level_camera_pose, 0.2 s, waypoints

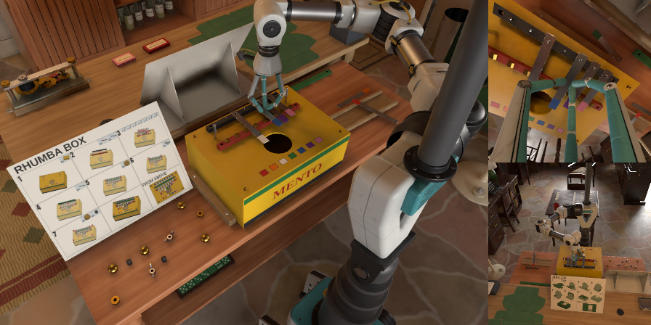R 70 809 932, 0 100 0, 80 0 61, 9, tips 0 -14 199, 6 8 197, -2 8 198. Base. Camera 1759, 0 76 66, 100 0 0
R517702483500600500580500561009t500500500i500500500m500500500 B500500500

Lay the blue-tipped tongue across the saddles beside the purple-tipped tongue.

R517704483500600500580500560008t500518494i484487492m517484490
